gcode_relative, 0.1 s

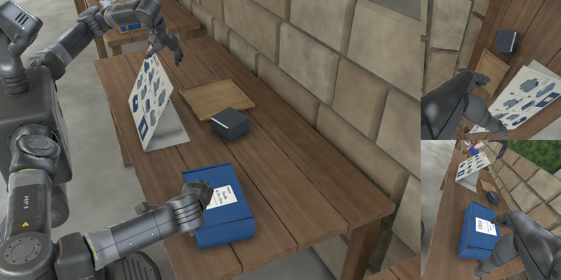R 362 -357 202, 11 23 -97, 42 87 26, 96, tips 15 -13 123, 21 102 126, 4 106 125, -13 107 122, -27 103 103. L 456 276 337, -31 43 -85, -92 9 38, 96, tips 15 12 123, 21 -106 124, 4 -107 125, -13 -107 122, -27 -101 104. Base. Camera 207 -1046 973, 24 76 -61, 94 -34 -6

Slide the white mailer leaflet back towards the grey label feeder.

M2
